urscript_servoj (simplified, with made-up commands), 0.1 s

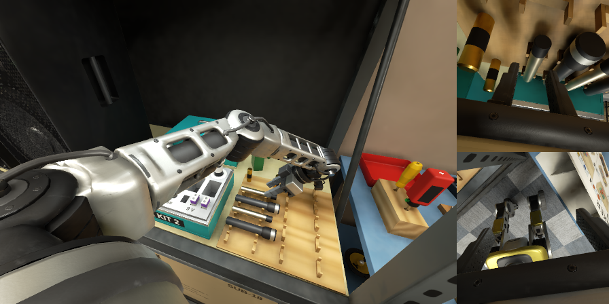R joints 117 48 -80 128 -57 101 -95, 281 -152 1166, 0 0 -100, 0 -100 0, 110. L joints 83 10 -119 47 -93 98 -28, 514 246 878, -25 59 -77, -92 -40 0, 37. Torso joints 453. Base. Head 43 35. Camera 104 60 1342, 59 56 -58, 68 -73 0
right: servoj([2.0455, 0.8378, -1.3971, 2.2300, -0.9895, 1.7688, -1.6622])
right: rq_move(0)
left: servoj([1.4541, 0.1781, -2.0776, 0.8281, -1.6296, 1.7168, -0.4898])
left: rq_move(169)
set_torso([0.453])
set_base([0.000, 0.000, 0.0000])
set_head([0.7545, 0.6186])

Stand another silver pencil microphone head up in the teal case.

left: servoj([1.4235, 0.2113, -2.0912, 0.8495, -1.6464, 1.6741, -0.4801])
set_base([0.000, 0.000, -0.0004])
